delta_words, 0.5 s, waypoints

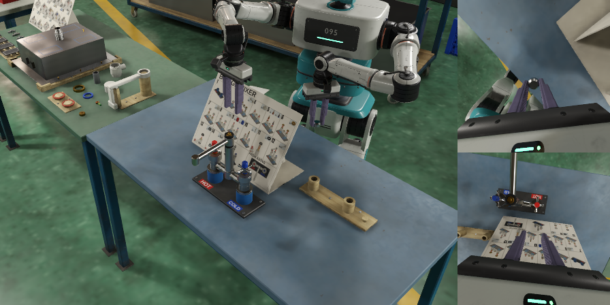R 12 889 1419, 0 100 0, -66 -1 75, 42. L 337 1067 1592, 0 100 1, -98 0 -19, 29. Base. Camera 1168, 0 61 79, 100 0 0

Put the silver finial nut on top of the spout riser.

R left 2 up 1 away 1 tipaway 0 L left 1 up 1 away 1 tipaway 0 close 11 B496500394
